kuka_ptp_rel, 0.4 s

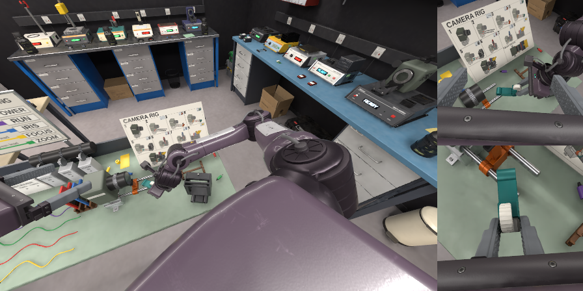R joints 52 42 -81 110 -44 -48 -73, 482 -58 130, 50 21 -84, 37 -93 -2, 25. L joints 50 63 -33 126 -59 9 -101, 471 81 432, 34 -78 -53, -92 -38 -3, 110. Torso joints 890. Base. Camera 108 -54 745, 43 -45 -78, -72 -69 0

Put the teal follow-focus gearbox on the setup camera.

R: PTP_REL {A1 -3.64, A2 -5.05, A3 4.64, A4 -3.30, A5 -8.03, A6 -10.54, A7 17.10}
R: GRIP(0.2)
